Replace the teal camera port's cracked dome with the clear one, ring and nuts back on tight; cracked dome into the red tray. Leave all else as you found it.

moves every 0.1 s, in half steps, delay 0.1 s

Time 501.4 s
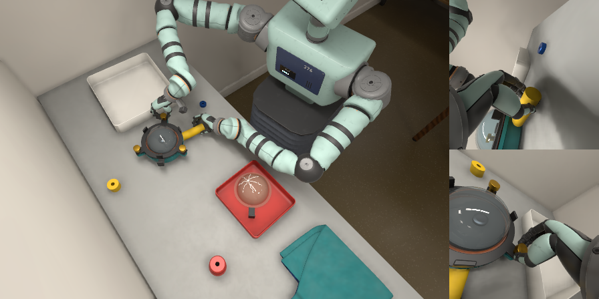C561 R443724410500600500400500499018t511524604i517553605m504555605e452659482 L477740407446584499556535425025t511480604i517442605m502441605e567694343

R502496503502540499500
R502496503502538499500t501521491m500490496
R507496503500524500500t494511495i500486494m500491497
Rt494506498
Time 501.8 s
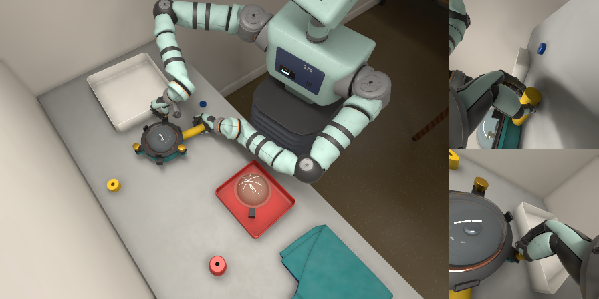C561 R442724411500600500403500525000t522542598i516547603m504553604e452658475 L478740407446584499556535425026t510481604i517443605m503442605e567694343

hold
Rt495508497i501486495m500491497
Li501536479
Rt494500500i501493497m500495498
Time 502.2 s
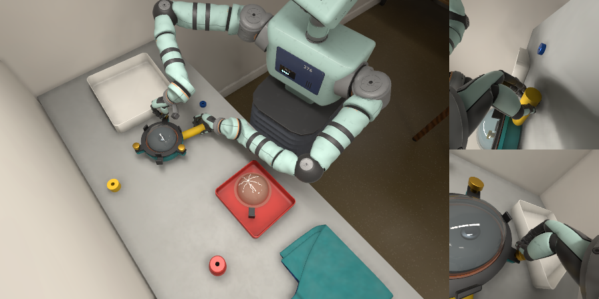C561 R442724411499600500404499529000t521542599i516547604m503553604e452658474 L478740407446584499556535425026t510481604i517444605m503442605e567694343

Rt492485504i500507500m500504500
R507498500t491474505i500516501m500510500
Rt492474505i500516501m500511500
Rt491474503
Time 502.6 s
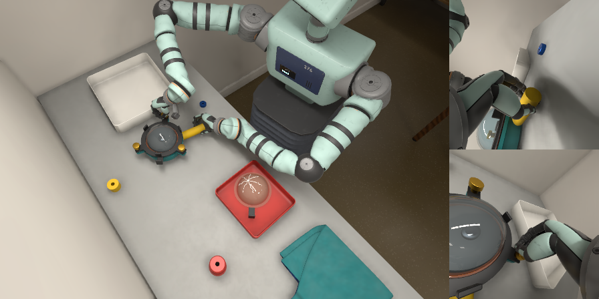C561 R442724411499600500404499529006t520535601i518552604m503556605e452658474 L478740407446584499556535425026t510481604i517443605m503442605e567694343

Ri499505500m500503500
Rt499496500
Rt501502500
Lt513447461
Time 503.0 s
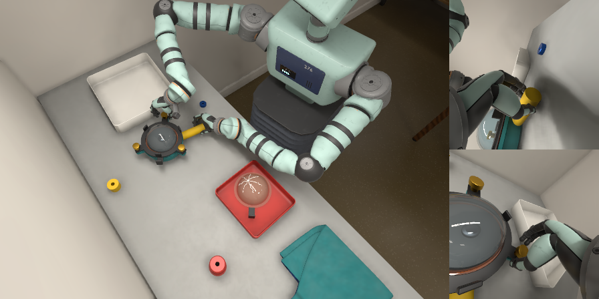C561 R443724411500600500404500529040t512512604i518563605m503564605e452658474 L478740407446584499556535425026t510481604i517443605m502442605e567694343

hold
hold
R503472501t500494500i500506500m500506500 Lt507467487i500520492m501513495
R499446503498498501500i500507500m500507500 Lt499500500i500501500m500501500
R491428516492484513500 Lt500501500i500499500m500499500
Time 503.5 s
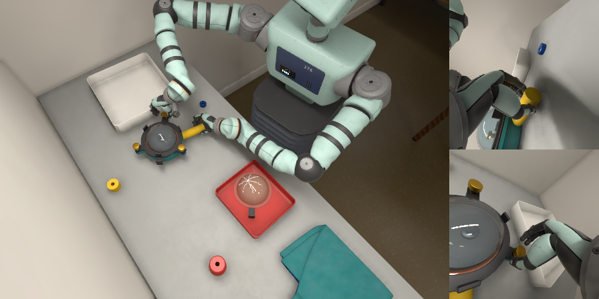C561 R443720411499600500404500528042t513512604i518566605m503566605e452657475 L477740407446584499556535425026t511481604i518443605m503442605e567694343

R483420531485468525500 Lt500501499i499499500m500498500
R476428543483458531500 Lt500501499i499499500m500498500
R476444546485456535500 L502494499t500502499i499498500m500498500
R482458537490464531500 L507474500499500496500t501509500i500491500m500492500
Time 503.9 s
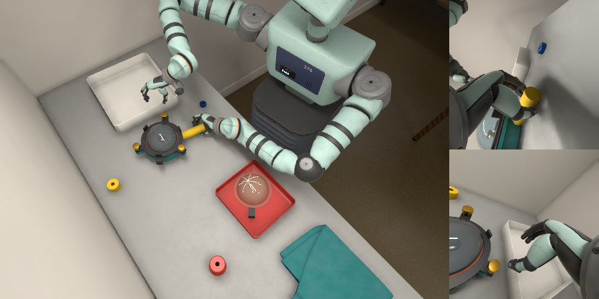C561 R438705418483598487402483505050t512509604i518570605m503571605e455651491 L477740407447585499557535425032t510484604i517440605m503439605e567694343

R490470524493476525500 L514450500500500490500t502511501i500484500m501486500
R495480513496484515500 L517422500501500484500t502513501i501482500m501484500
R497486509498490508500 L517402500502500482500t501508500i501490500m501490500
R498492508498496504500 L527400501500500483500t501504500i501498500m500497500
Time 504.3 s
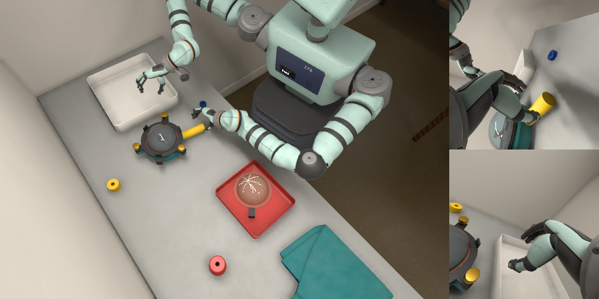C561 R435700422470593479406468489050t512508604i518570605m503571605e462647506 L480727407454589499560530426059t512495605i517424605m503424605e565682340

R501494504498498504500 L539410500500500486500i500502500m500501500
L542434498
L539458497
L529476497t500499500
